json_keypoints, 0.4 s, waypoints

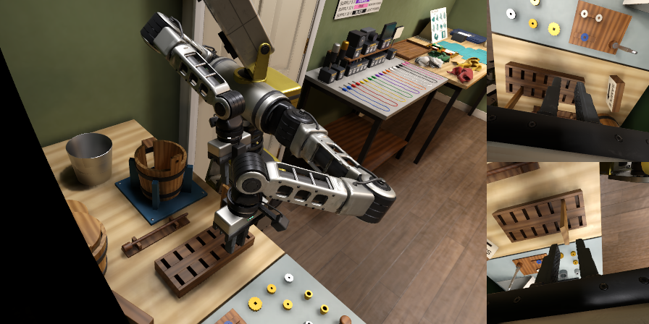R 236 195 251, -2 18 -98, -99 -10 0, 25. L 360 380 253, 0 0 -100, 99 11 0, 22. Base. Camera 706 707 864, -55 -55 -62, -78 61 14
{"right": {"points": [238.8, 173.3, 369.1, 258.8, 197.4, 251.1, 213.7, 192.7, 251.2]}, "left": {"points": [359.5, 379.9, 373.0, 380.4, 382.0, 253.0, 338.7, 377.6, 253.0]}, "base": [0.0, 0.0, 0.000]}

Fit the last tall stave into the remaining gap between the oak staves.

{"right": {"points": [241.6, 173.9, 322.0, 262.1, 197.2, 203.9, 217.0, 192.6, 203.8]}, "left": {"points": [359.3, 380.1, 373.2, 380.3, 382.1, 253.3, 338.6, 377.7, 253.2]}}
